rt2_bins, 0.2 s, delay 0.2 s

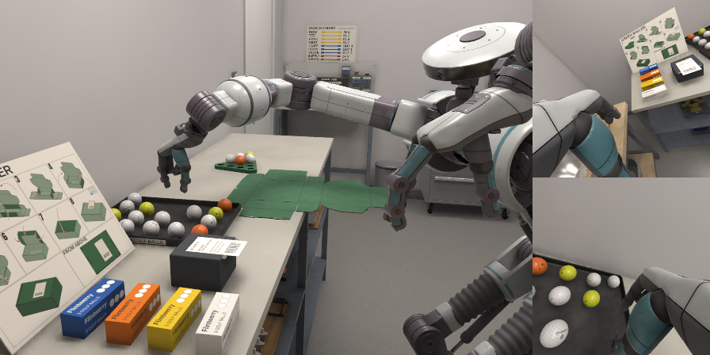R 892 -266 96, 0 0 -100, 67 -74 0, 30, tips 21 24 153, 22 93 155, 9 55 93. L 517 521 278, 0 0 -100, -100 0 0, 119, tips 21 14 152, 30 -130 154, 6 -130 154. Base. Camera 862 1070 494, -17 -95 -28, -98 18 1

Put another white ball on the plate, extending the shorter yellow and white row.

0 138 153 120 128 127 140 190 128 128 128 128 128 128 128 128 128 128 128 128 128 128 128 0 128 128 128 128 128 128 128 128 128 128 128 128
